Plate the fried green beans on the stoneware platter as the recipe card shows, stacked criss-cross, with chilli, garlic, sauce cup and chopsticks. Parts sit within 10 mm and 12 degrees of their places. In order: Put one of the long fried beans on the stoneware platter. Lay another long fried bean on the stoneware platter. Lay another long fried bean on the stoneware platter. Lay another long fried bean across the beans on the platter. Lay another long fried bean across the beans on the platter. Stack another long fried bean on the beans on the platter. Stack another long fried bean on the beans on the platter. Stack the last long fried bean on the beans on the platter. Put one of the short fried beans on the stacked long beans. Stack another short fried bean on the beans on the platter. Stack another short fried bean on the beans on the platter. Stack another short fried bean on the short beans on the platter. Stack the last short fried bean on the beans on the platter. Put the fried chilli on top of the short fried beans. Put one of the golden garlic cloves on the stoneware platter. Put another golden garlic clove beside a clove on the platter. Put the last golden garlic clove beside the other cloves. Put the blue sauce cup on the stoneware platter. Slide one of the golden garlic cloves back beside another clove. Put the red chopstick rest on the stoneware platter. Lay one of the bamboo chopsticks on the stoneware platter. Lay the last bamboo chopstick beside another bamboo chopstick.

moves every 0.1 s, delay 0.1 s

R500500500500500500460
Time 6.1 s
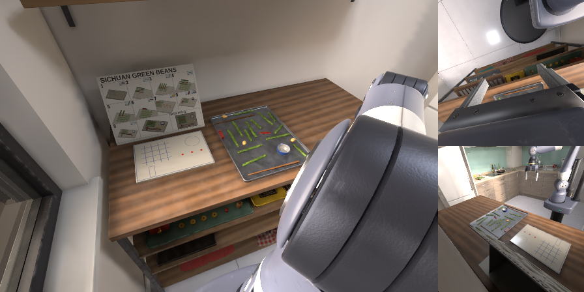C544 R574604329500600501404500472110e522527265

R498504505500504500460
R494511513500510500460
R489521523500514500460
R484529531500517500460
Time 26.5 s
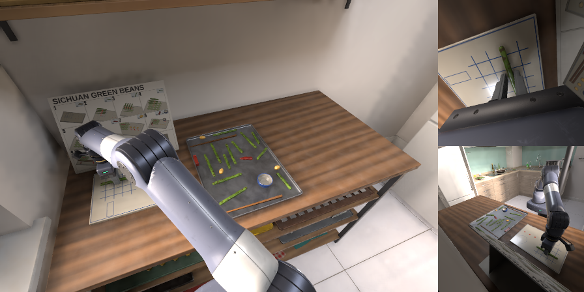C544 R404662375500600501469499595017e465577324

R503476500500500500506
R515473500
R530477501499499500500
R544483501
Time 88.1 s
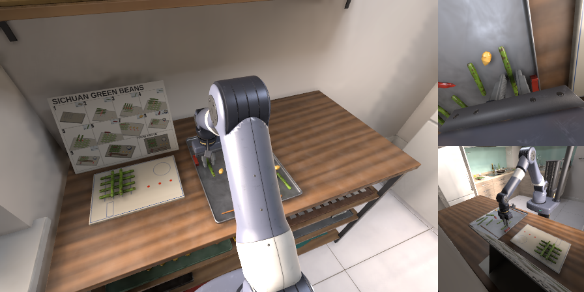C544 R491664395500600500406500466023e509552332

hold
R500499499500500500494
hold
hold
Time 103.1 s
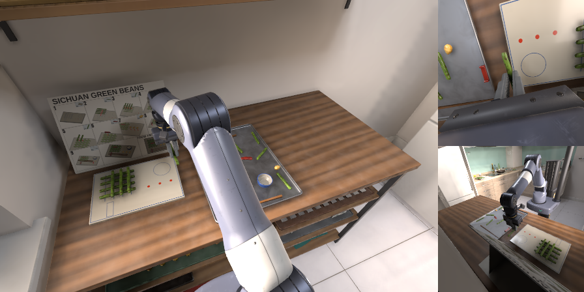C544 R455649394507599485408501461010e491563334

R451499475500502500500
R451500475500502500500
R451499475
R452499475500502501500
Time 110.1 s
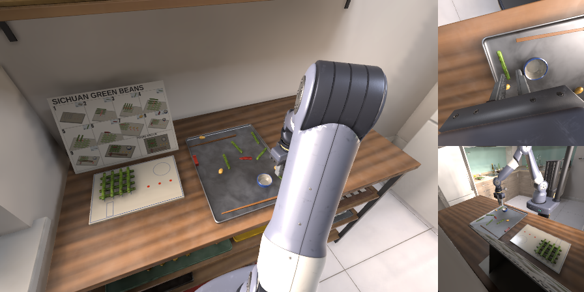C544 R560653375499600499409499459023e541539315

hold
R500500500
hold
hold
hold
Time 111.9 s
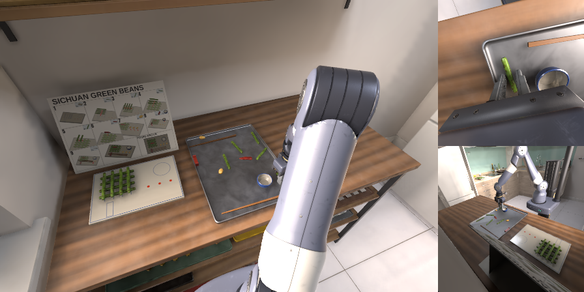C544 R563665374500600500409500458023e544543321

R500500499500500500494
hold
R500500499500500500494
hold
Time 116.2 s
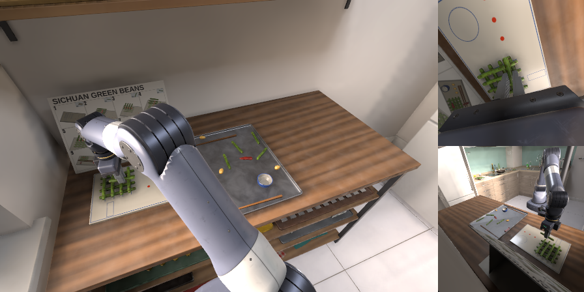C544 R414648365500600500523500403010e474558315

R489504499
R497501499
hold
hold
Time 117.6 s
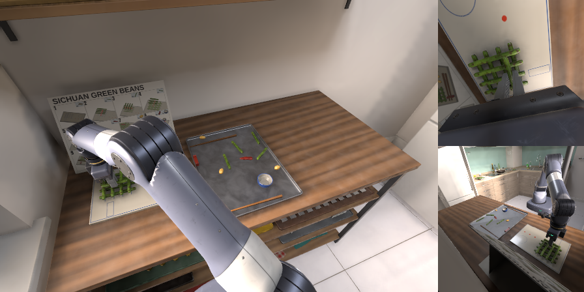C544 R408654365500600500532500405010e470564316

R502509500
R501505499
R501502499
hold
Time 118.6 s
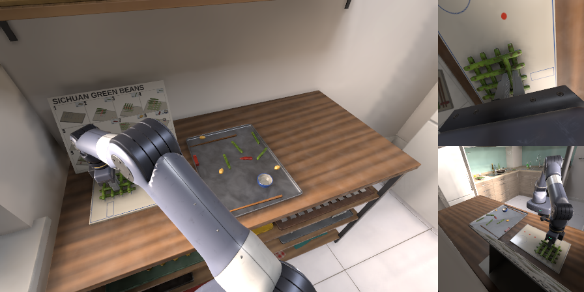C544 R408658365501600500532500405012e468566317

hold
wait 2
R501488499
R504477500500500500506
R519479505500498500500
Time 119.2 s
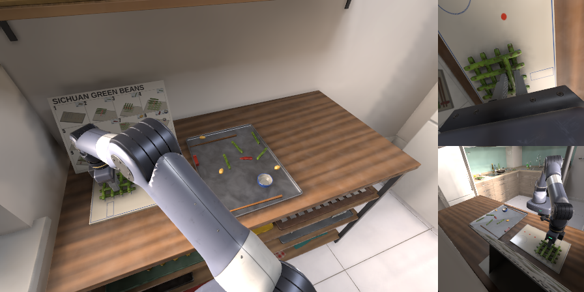C544 R408656365501600500532500405017e469565317

R536488511500496500500
R547493516500495501500
R551496517500494500500
R554498518500493500500
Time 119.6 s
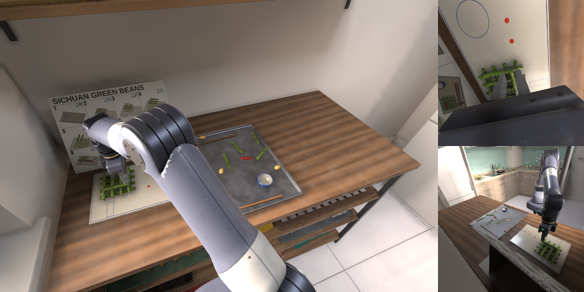C544 R421650369500600500536500407023e477557317

R555499518500493500500
R554499517500494500500
R554499517500494500500
R554499518500494500500
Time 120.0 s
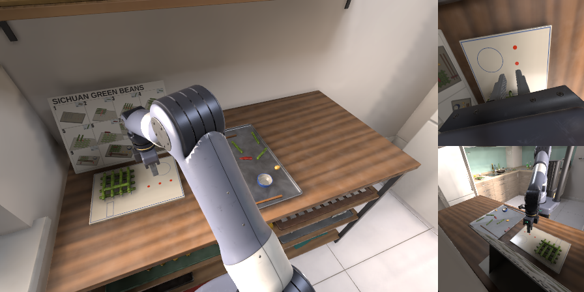C544 R444650377500600500545500411023e490550319

R554499517500494499500
R554499517500494499500
R553499517500494500500
R554499518500494500500
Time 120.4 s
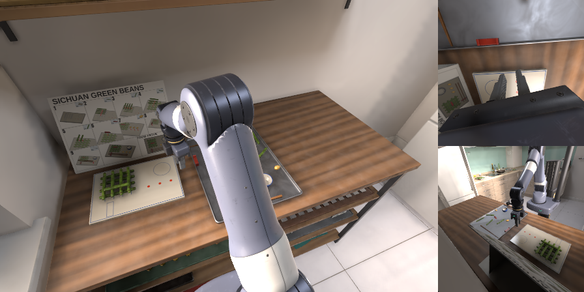C544 R468650384500600500554500416023e501546322

R553499518500494500500
R554500517500493500500
R554500517500493500500
R555499518500494500500
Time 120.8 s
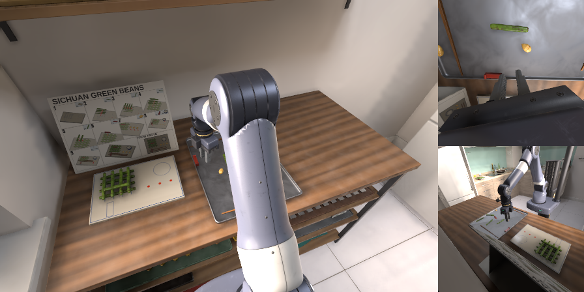C544 R491650392500600500562500421023e511546325

R553499518500494499500
R553499517501494499500
R554500517501494500500
R554500518500494500500
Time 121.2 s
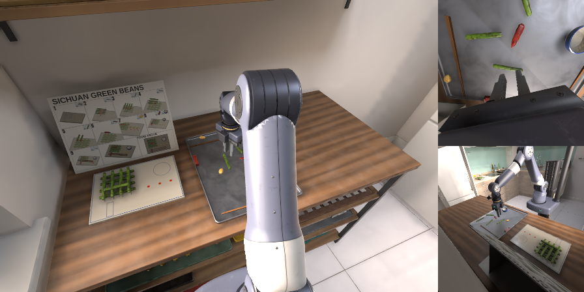C544 R515650400500600500569500428023e522547328

R552500517500494500500
R549502516500494500500
R546505515500494500500
R534508511500495499500
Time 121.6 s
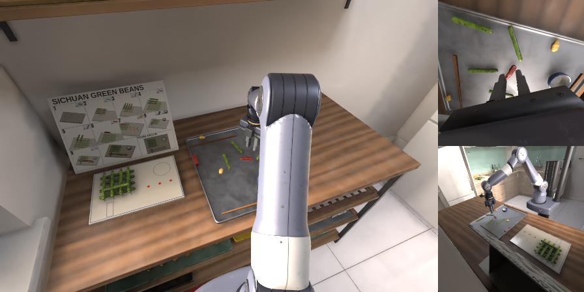C544 R538651407499600500575500434023e532552334

R523508507501496499500
R512505503
hold
R500499499500500500500
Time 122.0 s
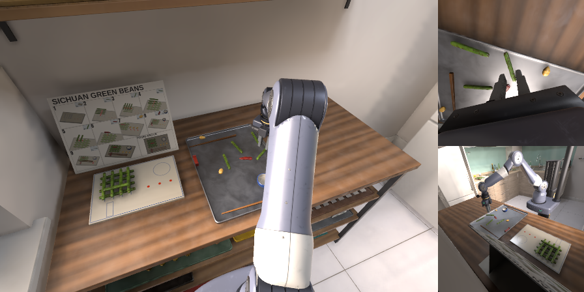C544 R549654411500600500579500439023e537556337

hold
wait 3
R499500499
R498500499
hold
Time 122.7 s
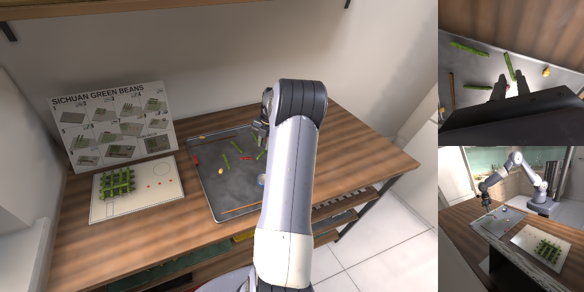C544 R549654411500600500579500439023e537556337

R500499499
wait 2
R501509500
R501518501500501500500
R501521500
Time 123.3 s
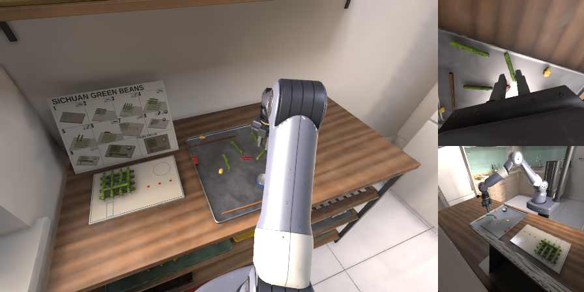C544 R549656411500600500579500439023e537557338

R500518500
R500513499
R500509499
hold
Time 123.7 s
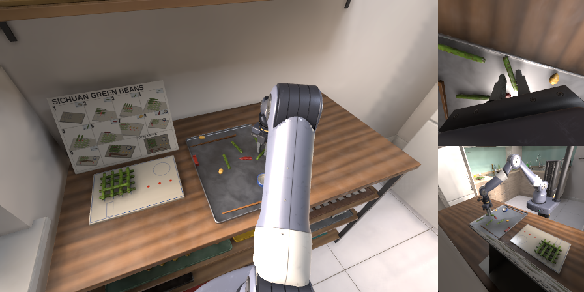C544 R549664411500600500579500438023e538560341

hold
R500499499501500500494
hold
R500499499500500500494
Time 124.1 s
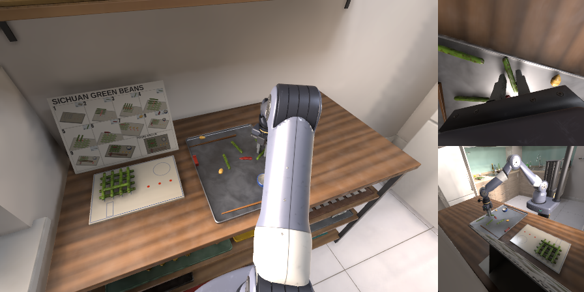C544 R549665411500600500579500438023e538561341

R500499499500500500494
hold
R500499499500500500497
hold
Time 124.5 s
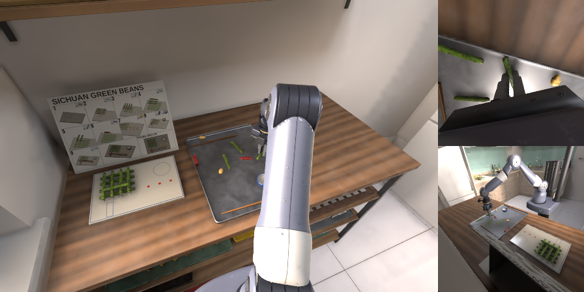C544 R549665411500600500579500438011e538560341

R500499500500500500497
R500499499500500500497
R500499499500500500497
R501499499500500500497
hold
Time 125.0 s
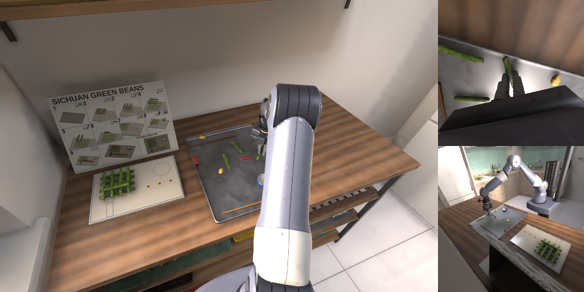C544 R549665411500600500579500438010e538560341

hold
R500488499
R498476499
R491468497500502500500
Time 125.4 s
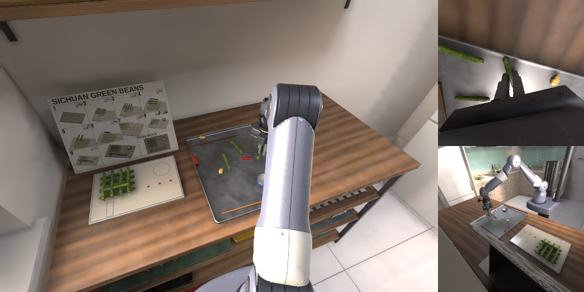C544 R549663411500600500579500438010e538560340

R481467493500504500500
R467472489500505500500
R456480487500505500500
R451489485500506500500
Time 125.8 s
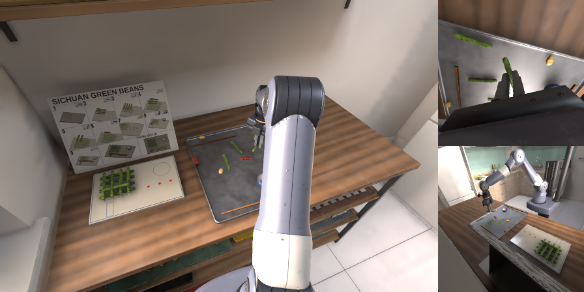C544 R540650409500600500576500435010e533552334

R449495484500506500500
R449498484500506500500
R448499484500506500500
R448499485500505500500
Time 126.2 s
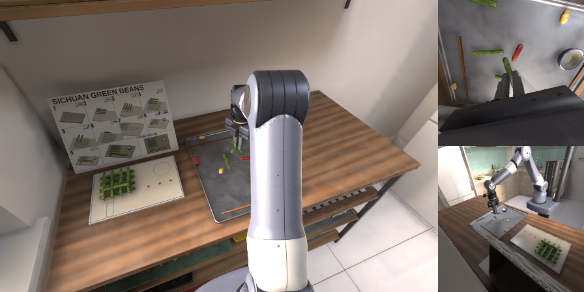C544 R518647403500600500569500428010e523548329

R449500484500505500500
R449500484500506500500
R449500484500506501500
R448500484500506501500
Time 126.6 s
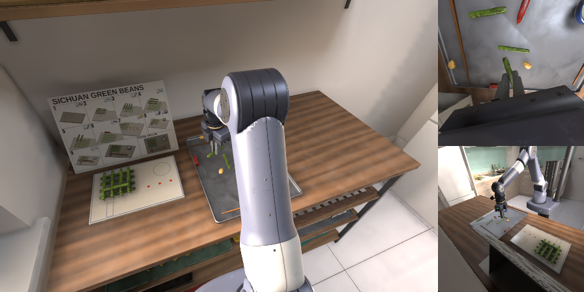C544 R496647397501600500563500422010e513546326

R448499484500506500500
R449499485500505500500
R449500485500505501500
R451500485500506501500
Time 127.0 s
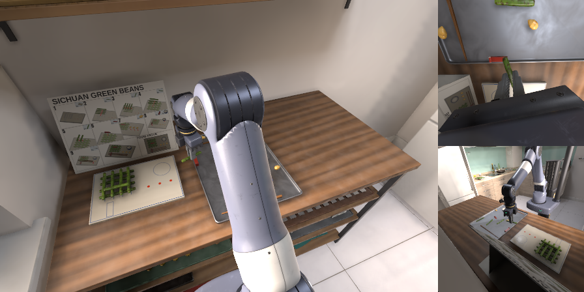C544 R472647390501600500556500417010e503547324

R448499484500506500500
R448499484500506500500
R449500485500506501500
R451500485500505501500
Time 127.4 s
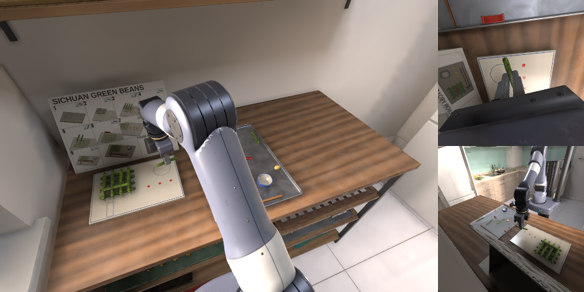C544 R449647384501600500548500412010e492551322

R450500485500505500500
R448500484500506500500
R450500485501506501500
R454502486501506501500
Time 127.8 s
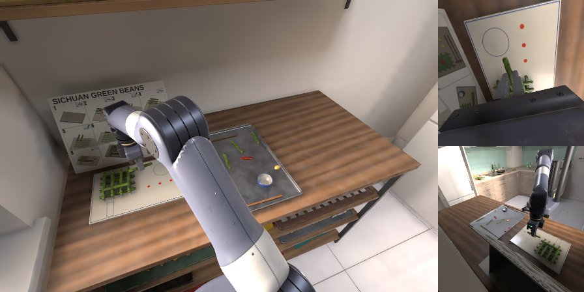C544 R427647378501600500540500409010e480558321

R457504486500506501500
R467507489500504500500
R479508493500503500500
R490505497
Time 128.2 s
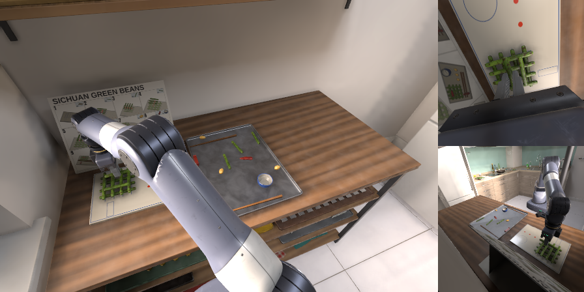C544 R408649373501600500533500406010e469567320

R498501499500501501500
hold
hold
hold
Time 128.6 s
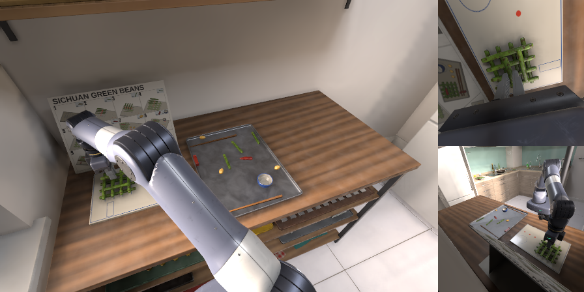C544 R405651372501600500531500405010e468569320

hold
R502498499
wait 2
R502499500
hold
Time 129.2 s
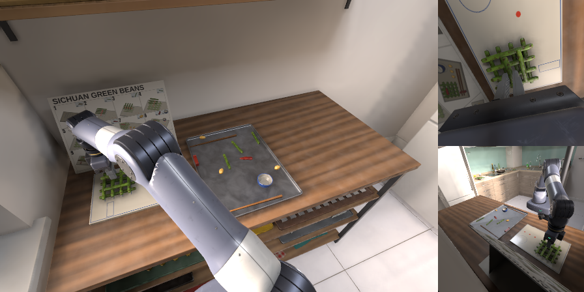C544 R405651372500600500531500405010e468569320

hold
R501507499
R501514499
R501514499
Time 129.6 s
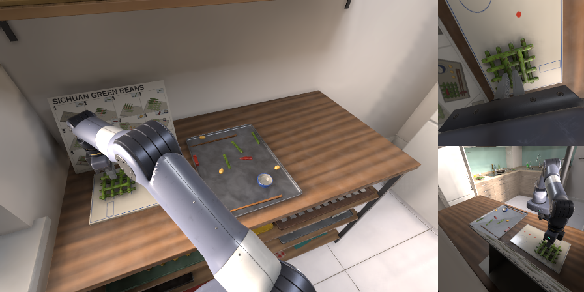C544 R406652372500600500531500405010e468569320

R501509499500500501500
R501507499
R501505500
hold
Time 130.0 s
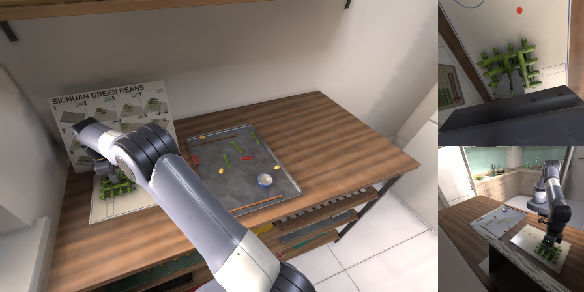C544 R406657372500600500531500405010e467571321

R501500499
hold
hold
R501499500500500500507
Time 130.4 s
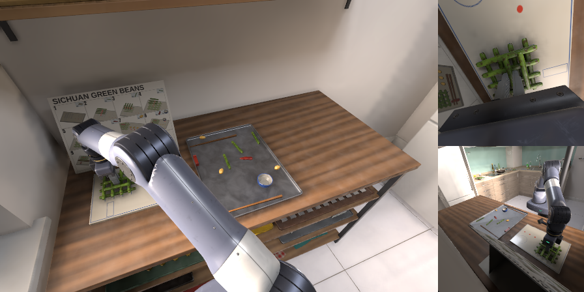C544 R405658372500600500531500405010e467571321

hold
hold
hold
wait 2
R501487499
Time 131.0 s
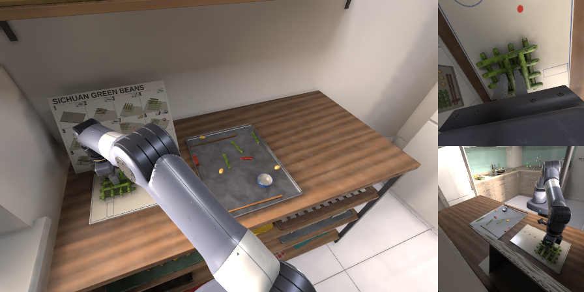C544 R405658372500600500531500405017e467572321

R504477500500501500506
R517478506500505500500
R532488513500509500500
R543493519500513500500
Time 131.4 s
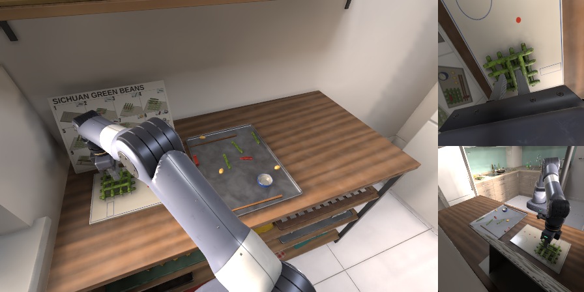C544 R410651374500600500526500403023e470568321

R547496520500515500500
R550498521500516500500
R549499520500516500500
R550499521500516500500
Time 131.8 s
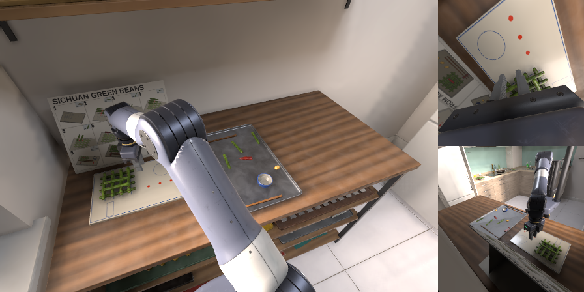C544 R431650383500600500504500400023e480560324

R549498520500515500500
R549498521500515499500
R550499521500516499500
R549499520500516500500
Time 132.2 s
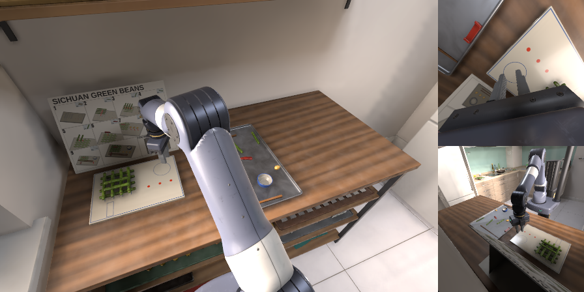C544 R452650392500600500480500402023e491555327

R550499521501516500500
R548499521501515500500
R549499520500515499500
R550499520500516499500
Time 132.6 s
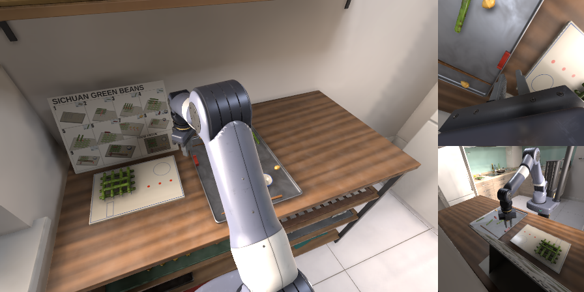C544 R473650401500600500457500410023e501554331

R549499521500516500500
R549499521500516500500
R549500521500516500500
R550500520500516499500
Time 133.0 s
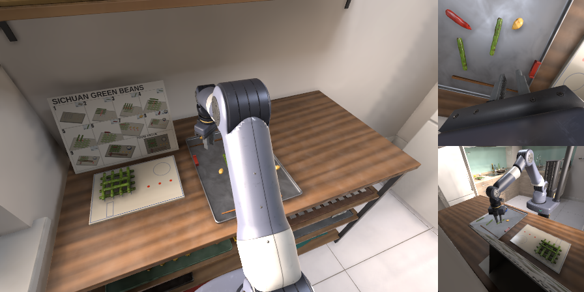C544 R494650410500600500437500422023e511555335

R549500520501515499500
R545502519501515500500
R541504517500515500500
R532506513500513500500
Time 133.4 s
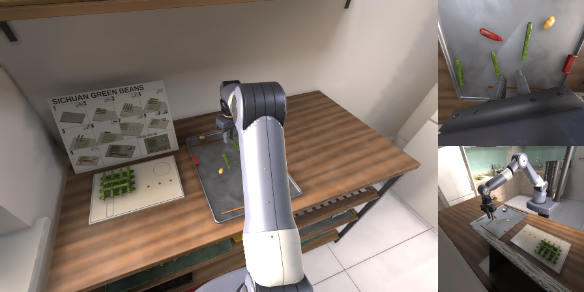C544 R515651418500600500421500439023e520559340

R523508509500510500500
R512505504501506499500
R503501501
R499499499500500500500
